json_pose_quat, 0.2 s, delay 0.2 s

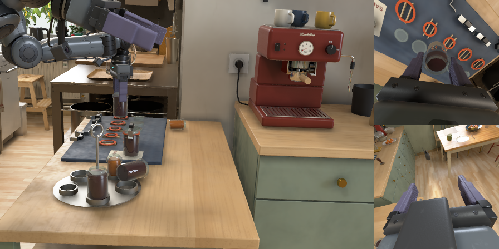R 526 -291 1249, 93 -9 -36, -10 -100 1, 94. L 357 574 959, 0 1 -100, -41 91 1, 57. Base. Camera 568 -961 1302, 3 96 -28, 100 -1 4
{"right": {"position": [0.526, -0.291, 1.249], "rotation": [0.030, 0.824, -0.039, 0.565], "gripper": 0.094}, "left": {"position": [0.357, 0.574, 0.959], "rotation": [0.001, -0.208, 0.978, 0.004], "gripper": 0.057}, "base": [0.000, 0.000, 0.000]}

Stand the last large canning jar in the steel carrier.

{"left": {"position": [0.351, 0.530, 0.954], "rotation": [0.003, -0.057, 0.998, 0.001], "gripper": 0.053}}
